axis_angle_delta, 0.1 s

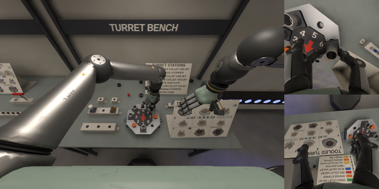R 373 -265 354, 0 0 -100, 0 100 0, 126, tips 0 -75 145, 23 74 147, 0 74 147, -23 74 147. L 538 -78 139, 0 1 -100, 48 -88 -1, 26, tips 0 23 144, 23 -79 145, 0 -21 146, -23 -81 144. Base. Head 0 50. Camera 133 -2 751, 64 0 -77, 0 -100 0

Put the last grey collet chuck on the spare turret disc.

right position: 0.0 0.0 0.0; rotation: -0.56 -0.83 0.01 0.1; index: 0.0 0.0 0.0; middle: 0.0 0.0 0.0; ring: 0.0 0.0 0.0
left position: -0.1 -0.1 -0.3; rotation: 0.90 0.05 0.42 1.2; gripper: 1.1; thumb: 0.0 -3.2 -1.7; index: 0.0 0.0 0.0; middle: 0.0 4.6 -2.9; ring: 0.0 0.0 0.0
base: 0.0 0.0 0.0
head: 0.1 -0.1
